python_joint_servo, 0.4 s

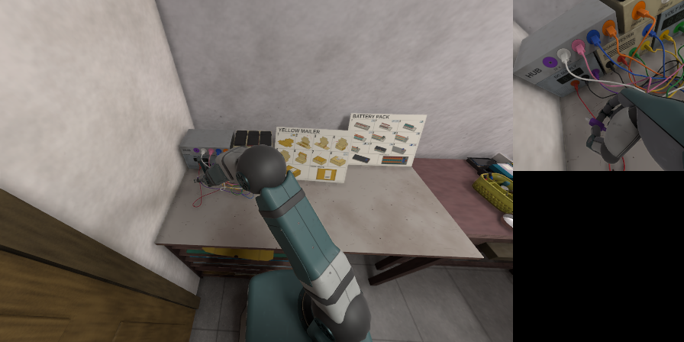R joints -43 43 96 1 105, 545 486 99, 7 86 -51, 69 -41 -60, 1, tips 19 35 107, 19 56 108, 7 45 63. Torso joints 625. Base. Camera 19 176 757, 68 3 -74, 4 -100 0
arm.servo_j([-0.745, 0.755, 1.683, 0.009, 1.837])
arm.gripper.move(0.001)
arm.move_thumb(0.019, 0.035, 0.107)
arm.move_index(0.019, 0.056, 0.108)
arm.move_middle(0.007, 0.045, 0.063)
torso.move(0.625)
base.move(0.000, 0.000, 0.000)

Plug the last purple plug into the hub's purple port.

arm.servo_j([-0.747, 0.827, 1.412, 0.281, 2.337])
arm.gripper.move(0.000)
arm.move_thumb(0.020, 0.054, 0.095)
arm.move_index(0.022, 0.040, 0.096)
arm.move_middle(0.007, 0.044, 0.063)
